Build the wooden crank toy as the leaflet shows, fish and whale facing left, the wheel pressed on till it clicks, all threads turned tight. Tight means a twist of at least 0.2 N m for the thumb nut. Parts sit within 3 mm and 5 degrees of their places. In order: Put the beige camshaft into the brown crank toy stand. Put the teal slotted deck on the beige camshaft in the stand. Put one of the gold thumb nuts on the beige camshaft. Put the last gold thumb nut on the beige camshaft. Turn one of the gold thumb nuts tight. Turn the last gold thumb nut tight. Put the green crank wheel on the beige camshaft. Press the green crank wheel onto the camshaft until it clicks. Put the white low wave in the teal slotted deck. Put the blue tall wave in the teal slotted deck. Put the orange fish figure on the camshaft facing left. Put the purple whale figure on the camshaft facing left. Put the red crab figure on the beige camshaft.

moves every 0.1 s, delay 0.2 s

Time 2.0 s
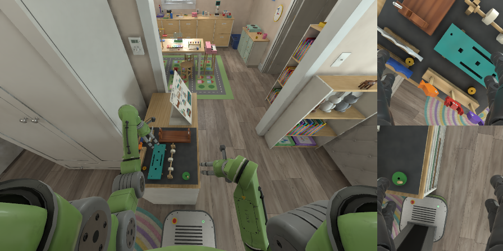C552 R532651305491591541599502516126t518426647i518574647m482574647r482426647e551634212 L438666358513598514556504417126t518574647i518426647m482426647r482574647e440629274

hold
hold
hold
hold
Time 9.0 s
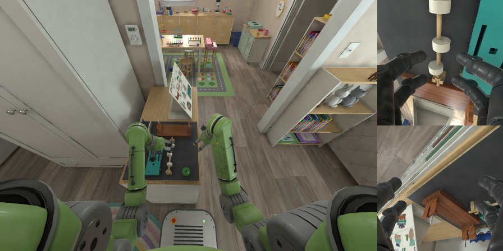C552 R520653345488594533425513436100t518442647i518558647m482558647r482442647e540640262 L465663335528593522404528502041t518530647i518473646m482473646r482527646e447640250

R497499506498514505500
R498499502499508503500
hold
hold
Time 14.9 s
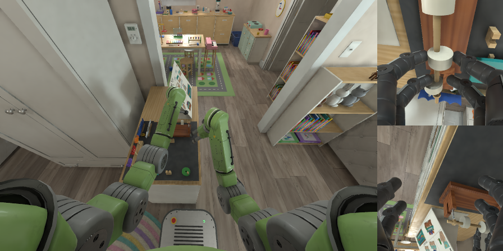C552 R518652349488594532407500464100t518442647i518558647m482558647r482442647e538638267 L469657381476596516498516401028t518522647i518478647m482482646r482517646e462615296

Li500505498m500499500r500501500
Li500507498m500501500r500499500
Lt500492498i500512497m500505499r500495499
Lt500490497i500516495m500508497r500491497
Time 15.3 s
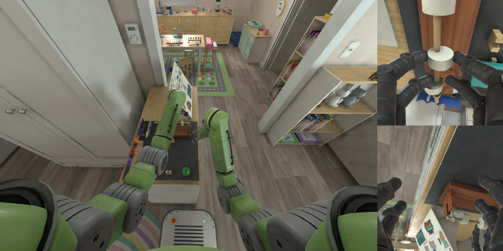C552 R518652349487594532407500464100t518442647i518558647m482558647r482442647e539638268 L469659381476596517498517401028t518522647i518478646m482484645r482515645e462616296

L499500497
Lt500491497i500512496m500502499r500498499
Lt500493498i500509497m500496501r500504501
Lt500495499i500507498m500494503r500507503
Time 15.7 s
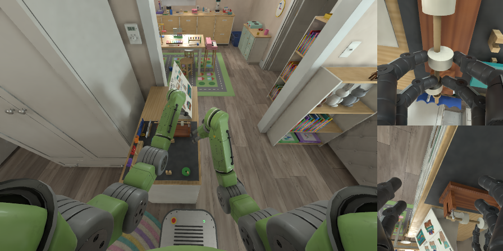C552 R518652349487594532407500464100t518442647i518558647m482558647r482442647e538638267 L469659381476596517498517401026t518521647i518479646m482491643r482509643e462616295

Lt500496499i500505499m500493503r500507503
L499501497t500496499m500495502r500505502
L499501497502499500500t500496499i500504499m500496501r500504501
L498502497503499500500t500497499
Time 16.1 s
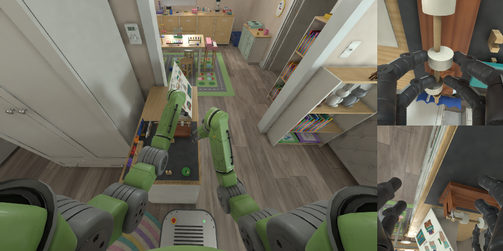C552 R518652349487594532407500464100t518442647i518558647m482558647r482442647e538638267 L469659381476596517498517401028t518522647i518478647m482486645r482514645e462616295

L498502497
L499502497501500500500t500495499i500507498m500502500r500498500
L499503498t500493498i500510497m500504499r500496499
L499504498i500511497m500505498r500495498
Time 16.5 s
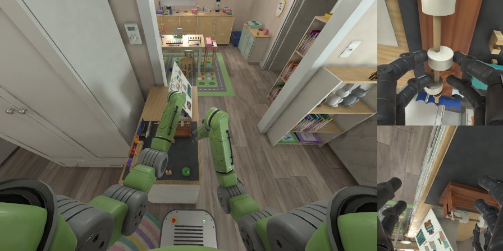C552 R518652349487594532407500464100t518442647i518558647m482558647r482442647e538638268 L469660381476595519498519402028t518522647i518478647m482483646r482517646e462618294

L499505498t500494498i500509497m500502499r500498499
L498506498t500495498i500507498m500499500r500501500
L498504498t500496499i500505499m500496501r500503501
Lt500497499i500504499r500504501
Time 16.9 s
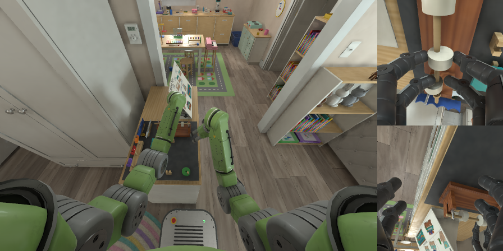C552 R518652349487594532407500464100t518442647i518558647m482558647r482442647e538638267 L469662381476595520498520402027t518521647i518478647m482487644r482513644e462618294

Lt500496499i500506498m500499500r500501500
Lt500494499i500508498m500502500r500499500
L499501498t500492498i500511497m500505499r500495499
L499506498
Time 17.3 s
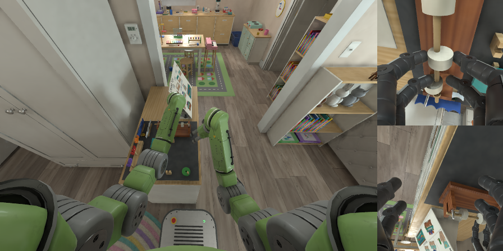C552 R518652349487594532407500464100t518442647i518558647m482558647r482442647e538638268 L469663381476595520498520402028t518522647i518478647m482483645r482516645e462619293

L499510498t500494498i500509497m500501499r500498499
L499512498t500495498i500507498m500498500r500502500
L499513498t500496498i500505498m500496501r500504501
L499513497t500497499i500504499m500495502r500505502
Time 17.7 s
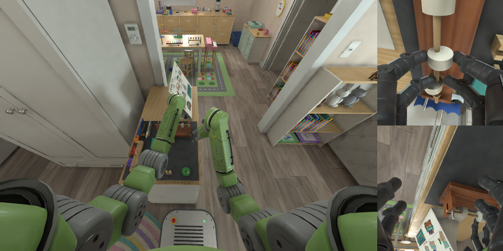C552 R518652350487594532407500464100t518442647i518558647m482558647r482442647e538638268 L469665381476595519498520402027t518521647i518478647m482488644r482512644e462619293

L499511497i500505499m500497501r500503501
Lt500494498i500510497m500503499r500497499
L498502498t500492498i500511497m500505498r500495498
Li500511497
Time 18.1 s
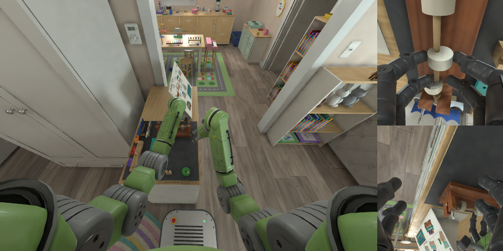C552 R518652349487594532407500464100t518442647i518558647m482558647r482442647e538638267 L469670381476595519498520402028t518522647i518478647m482483645r482517646e462621292

hold
Lt500495499i500508498r500499500
Lt500498499i500503499m500499500r500501500
Lt500501500i500499500
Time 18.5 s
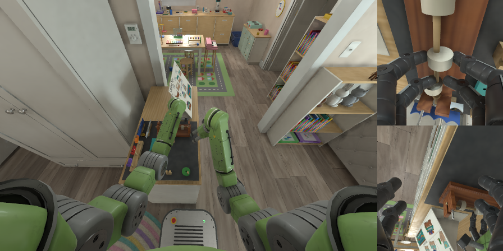C552 R518652350487594532407500464100t518442647i518558647m482558647r482442647e538638268 L469671381476595520498520402027t518521647i518478646m482488644r482512644e462621293

Lt500501500m500497501r500503501
Lt500502500i500498500m500497501r500503501
Lt500502500i500498500m500496501r500504501
Lt500505500i500494500m500492501r500509501
Lt500510500i500489500m500485501r500516501
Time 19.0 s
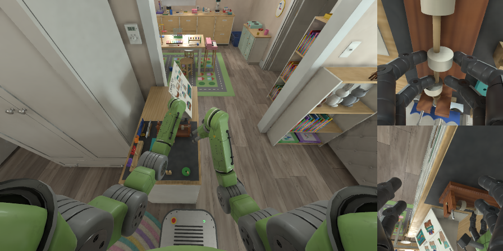C552 R518652350487594532407500464100t518442647i518558647m482558647r482442647e538638268 L469671381476595520498520402030t518523647i518476647m482485644r482514644e462621292

Lt500515500i500485500m500480502r500520502
Lt500517500i500483500m500478501r500522501
Lt500518500i500482500m500479501r500521501
Lt500515500i500483500m500481500r500519500
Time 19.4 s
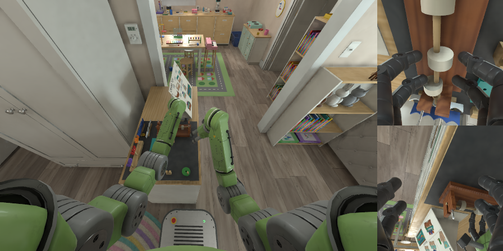C552 R518652350487594532407500464100t518442647i518558647m482558647r482442647e538638268 L469671381476595520498520402050t518533647i518466647m482472646r482528646e462621292

Li500490500
hold
L499500498
hold
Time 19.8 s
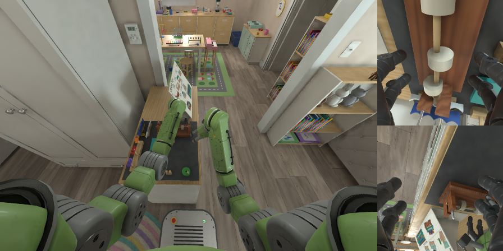C552 R518652350487594532407500464100t518442647i518558647m482558647r482442647e538638268 L469671381476595520498520402090t518553647i518447647m482449647r482552647e462621292

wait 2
L500498498
L502489496
L503479492500502500500
L499478485497509501500
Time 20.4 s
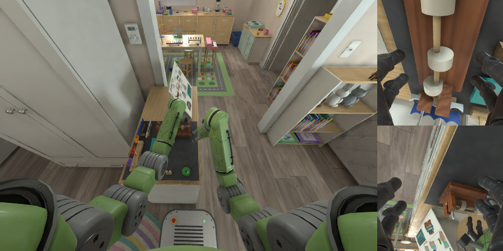C552 R518652350487594532407500464100t518442647i518558647m482558647r482442647e538638268 L469671381476595520498520402091t518554647i518446647m482446647r482554647e462621292

L492484477493519501500
L485493472489528500500
L480500469488533500500
L477503467488536500500
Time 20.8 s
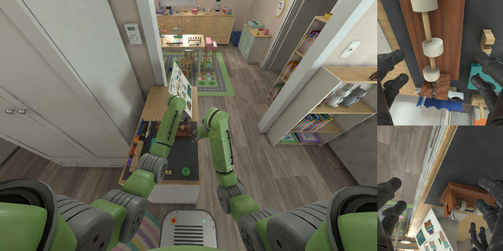C552 R518652349487594532407500464100t518442647i518558647m482558647r482442647e538638267 L469662375478596519484516403091t518554647i518446647m482446647r482554647e461621289

Re502498505 L477503466488537499500e489510489
L478503467489538499500
L478503467490538498500
L478503467490537497500e490499488
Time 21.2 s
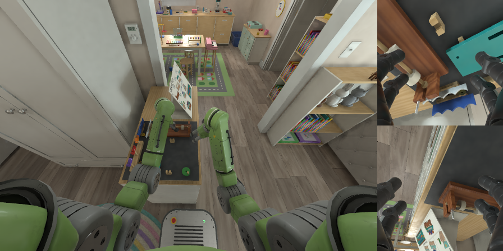C552 R518652350487594532407500464100t518442647i518558647m482558647r482442647e539638268 L461662362487598513437501422091t518554647i518446647m482446647r482554647e455626280

Re502498503 L478503468491536497500e491493486
Re502500504 L480503471493533497500e493490487
Re502501505 L483504475495527496500e495492490
Re502501505 L487503482496520497500e497493495
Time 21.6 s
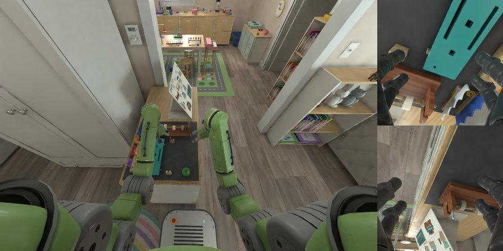C552 R518653350487594532407500464100t518442647i518558647m482558647r482442647e539639267 L452664348495600505405497468091t518554647i518446647m482446647r482554647e449629271

Re502501506 L492502487497514498500e499494500
L495501493498508499500e500497504
Le501498507
hold
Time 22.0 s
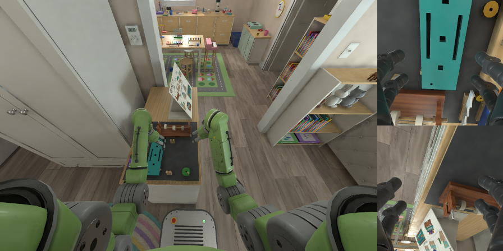C552 R518653350487594532407500464100t518442647i518558647m482558647r482442647e539640268 L447665341500600500400500500091t518554647i518446647m482446647r482554647e447627265

hold
L499512498
L499523498501499500500e502508502
L499528498e502510501
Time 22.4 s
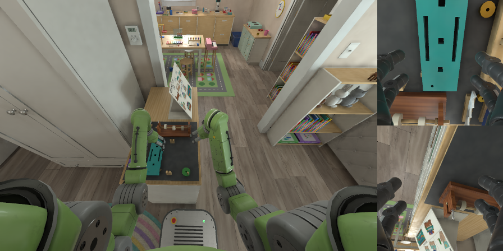C552 R518653350487594532407500464100t518442647i518558647m482558647r482442647e539640268 L447665340500600499400500503091t518554647i518446647m482446647r482554647e447626265

L498529498e502510502
Re502498504 L498526498
L499519499
L499510499
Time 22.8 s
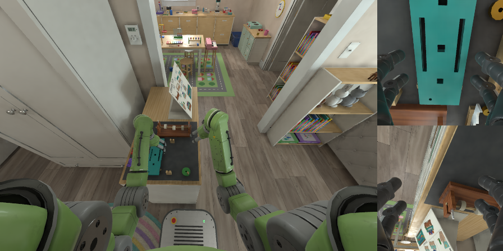C552 R518653350487594532407500464100t518442647i518558647m482558647r482442647e539640268 L447676340500600500400500502091t518554647i518446647m482446647r482554647e447630263

L499504498
hold
hold
Lt500496500i500502500m500503500r500498500
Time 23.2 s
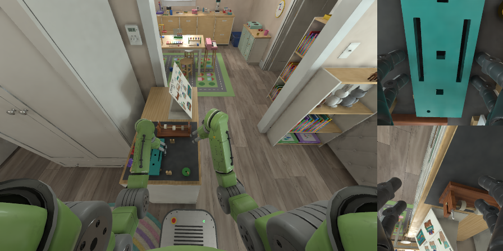C552 R518653350487594532407500464100t518442647i518558647m482558647r482442647e539640268 L447681340500600500400500502091t518554647i518446647m482446647r482554647e447632262

Lt500491500i500507500m500508500r500492500
Lt500488500i500511500m500512500r500488500
Li500511500m500512500r500488500
Lt500506500i500504500m500501500r500495500
Lt500494500i500516499m500518499r500484499
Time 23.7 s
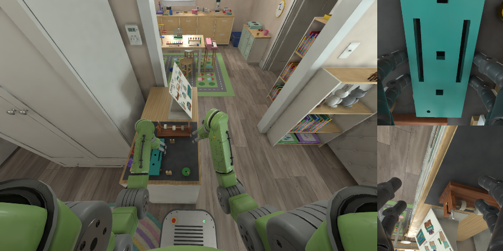C552 R518653350487594532407500464100t518442647i518558647m482558647r482442647e539640268 L447681340500600500400500502078t518546647i518452647m482453647r482547647e447632262

Lt500479497i500535493m500536493r500465493
Lt500467493i500548485m500550485r500450485
L499499499i500547486m500548485r500450484
L500490500500498500500
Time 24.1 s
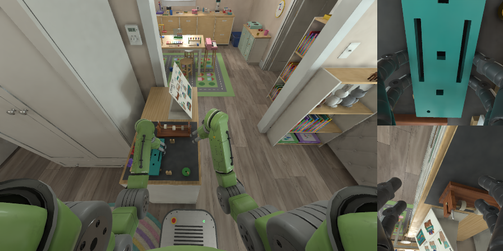C552 R518653350487594532407500464100t518442647i518558647m482558647r482442647e539640268 L447681340500600500400500502074t518546647i518456647m482456647r482546647e447632262

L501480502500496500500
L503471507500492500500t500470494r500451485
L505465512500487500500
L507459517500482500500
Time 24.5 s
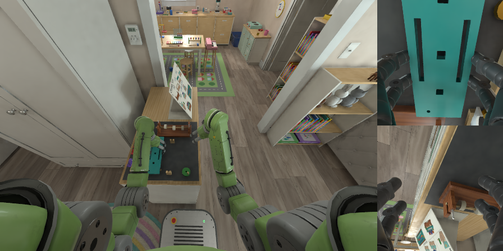C552 R518653350487594532407500464100t518442647i518558647m482558647r482442647e539640268 L447676341500600500400500497073t518545647i518456647m482456646r482545646e447630263

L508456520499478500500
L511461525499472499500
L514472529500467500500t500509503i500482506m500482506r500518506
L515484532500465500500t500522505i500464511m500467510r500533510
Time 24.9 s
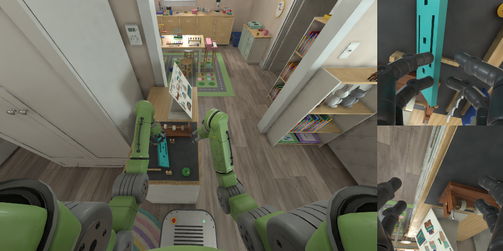C552 R518653350488594532407500464100t518442647i518558647m482558647r482442647e539640268 L451658349500600500405500468011t518520642i518493638m482493637r482507637e448619272

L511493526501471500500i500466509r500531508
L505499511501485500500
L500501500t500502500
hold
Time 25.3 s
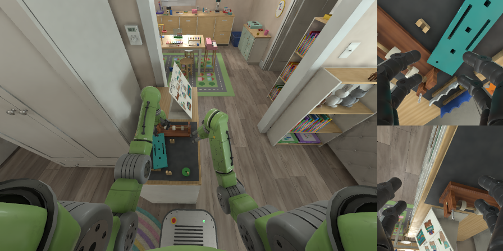C552 R518653349488594532407500464100t518442647i518558647m482558647r482442647e538640267 L457651361499600499428499430057t518538647i518464647m482464647r482536647e450607284

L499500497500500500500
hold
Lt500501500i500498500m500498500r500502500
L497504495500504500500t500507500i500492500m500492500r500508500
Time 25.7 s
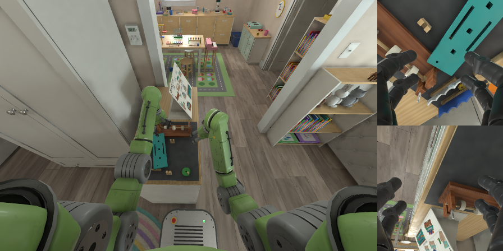C552 R518653350488594532407500464100t518442647i518558647m482558647r482442647e539640268 L457651362499600499429499430061t518539647i518461647m482462646r482539647e450607285

L494508490500510500500t500513500i500487500m500487500r500513500
L491513484501518499500t500513500i500487500m500487500r500513500
L489518480501523499500m500491500
R499499498 L489520479500525500500
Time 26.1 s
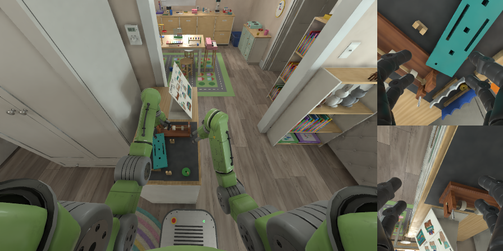C552 R518653349487594532407500464100t518442647i518558647m482558647r482442647e538640267 L456654359499600499422499437080t518548647i518452647m482453647r482548647e450608283

L489519480500524500500
L490516483500520500500
L493512487500515500500
L496507492499509500500
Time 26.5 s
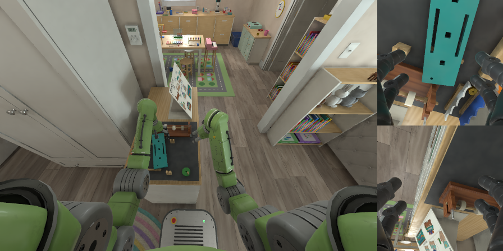C552 R518653350487594532407500464100t518442647i518558647m482558647r482442647e539640268 L452662351500600501405500469091t518554647i518447647m482446647r482553647e448617275

hold
L498501499500500500500
hold
hold
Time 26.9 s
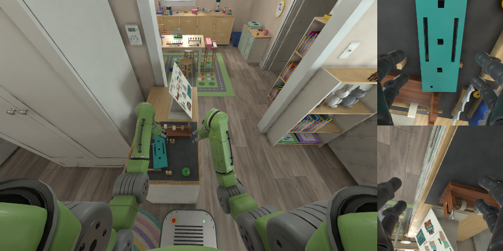C552 R518653350487594532407500464100t518442647i518558647m482558647r482442647e539640268 L450664349500600500402500480091t518554647i518447647m482446647r482553647e448620272

L499508498
L499519498
L499527499
L499529500
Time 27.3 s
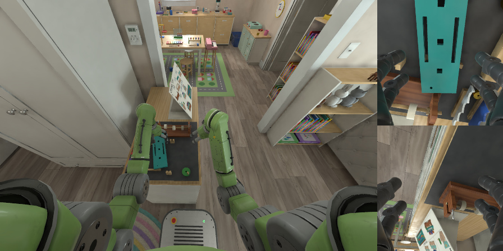C552 R518653350487594532407500464100t518442647i518558647m482558647r482442647e539640268 L450666349500600500402500479091t518554647i518447647m482446647r482553647e448620272

L499527499
L499522498
L499514498
hold
